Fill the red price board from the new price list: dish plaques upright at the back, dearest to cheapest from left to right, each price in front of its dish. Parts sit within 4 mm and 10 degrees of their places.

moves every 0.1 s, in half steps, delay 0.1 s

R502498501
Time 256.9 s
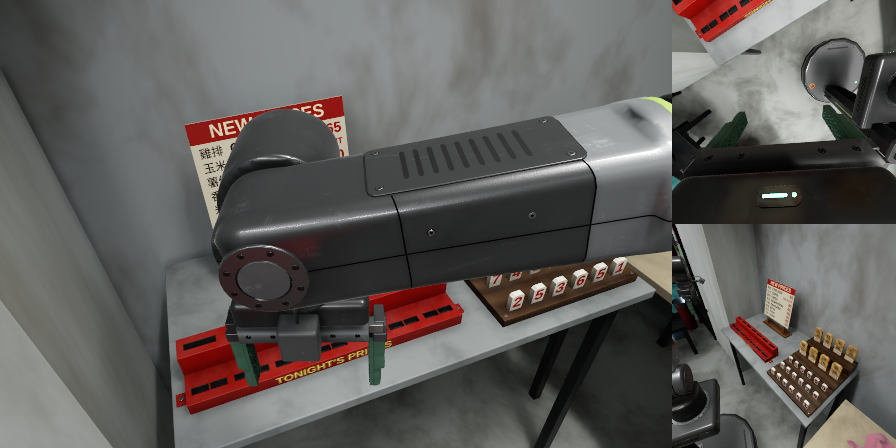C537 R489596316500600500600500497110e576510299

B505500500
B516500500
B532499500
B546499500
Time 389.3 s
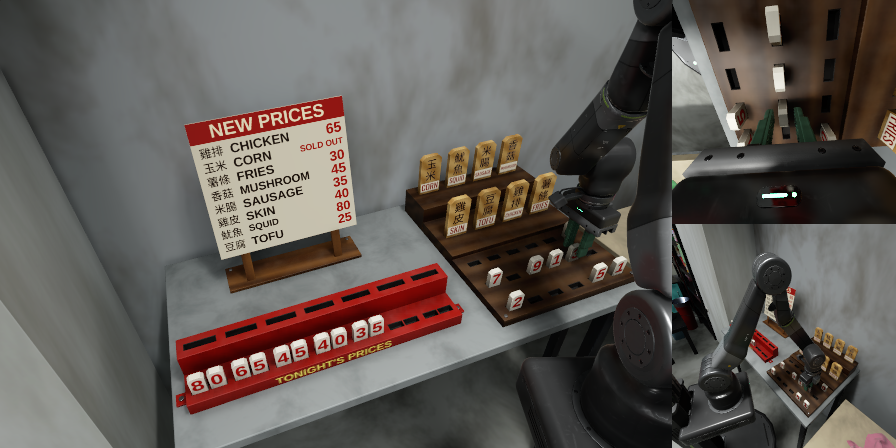C537 R625669437500600500467500594028e606527400

R500508500
hold
hold
R499498497500500500472
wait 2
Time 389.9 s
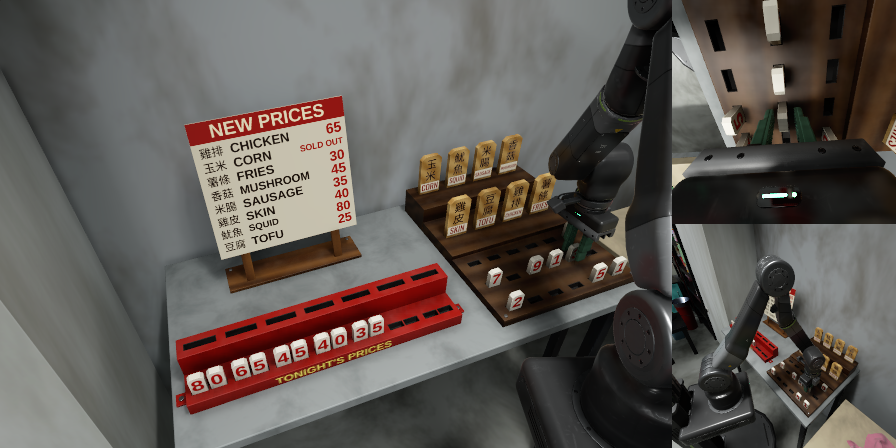C537 R625669437500600500467500594028e606527401

hold
hold
hold
hold
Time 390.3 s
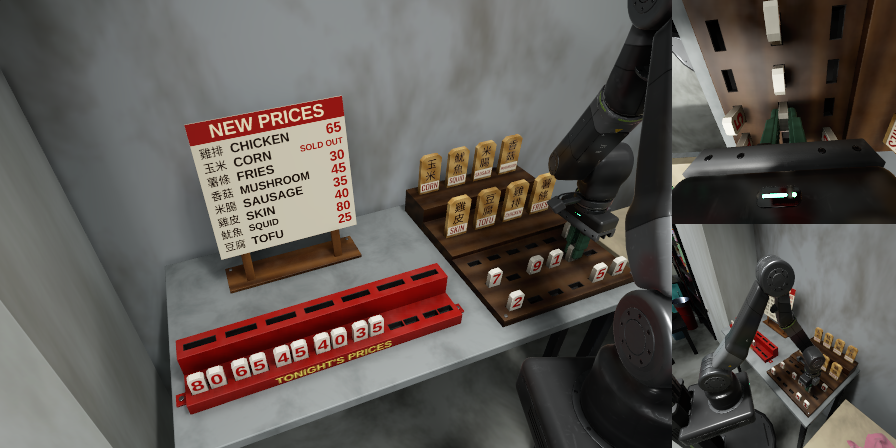C537 R625669437500600500467500594011e606527401

R501490498
R499476497
R497450498
R493428496
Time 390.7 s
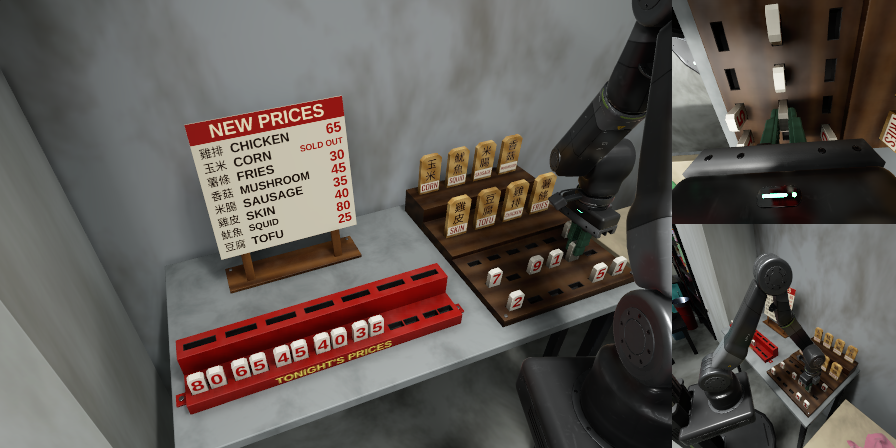C537 R625664437500600500467500594011e606524396

R482424491
R468434487
R449458479
R431480470
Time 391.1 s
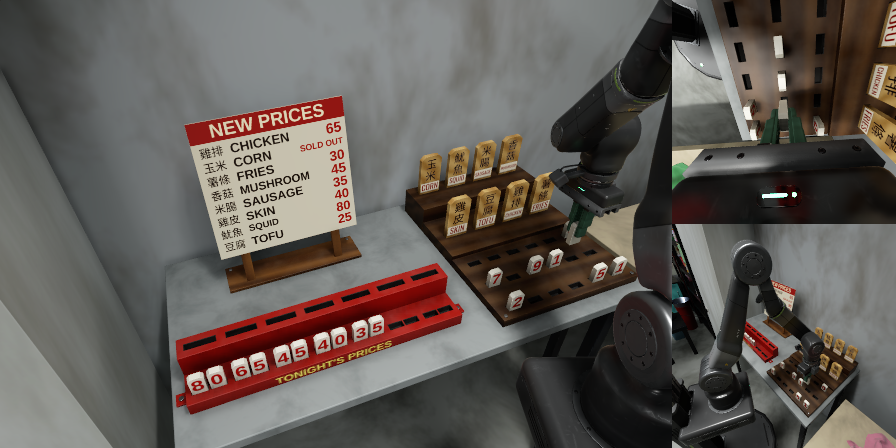C537 R616650433500600500467500594011e602517383

R415496462
R405498460
R400500456
R398500455
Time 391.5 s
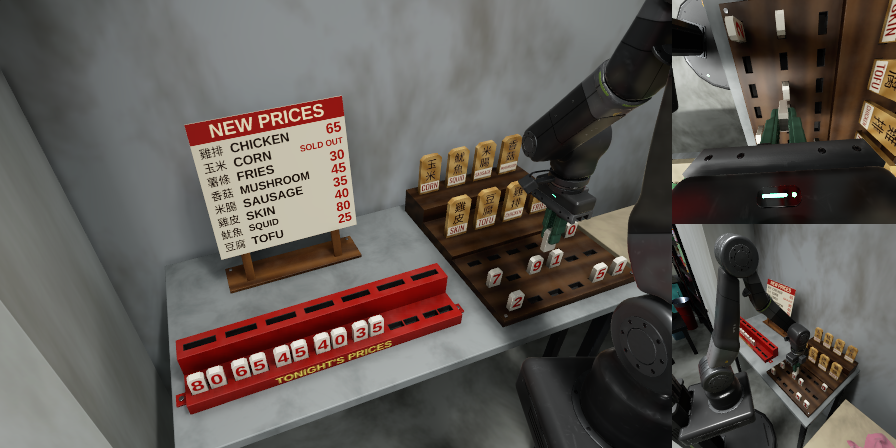C537 R596650424501600500467500594011e593514375

R398500455
R397500457
R395500456
R395500456
